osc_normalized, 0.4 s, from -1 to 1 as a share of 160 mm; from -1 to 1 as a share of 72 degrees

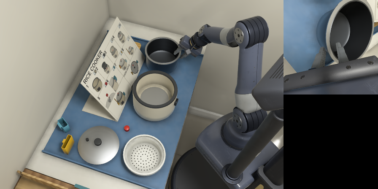R 553 -31 976, 41 31 -86, 68 52 51, 30. Base. Camera -176 702 2199, 44 -30 -85, -56 -83 0

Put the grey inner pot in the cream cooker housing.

[0.000, -0.001, -0.003, 0.000, 0.000, 0.000, 1.00, 0.000, 0.000, 0.000]
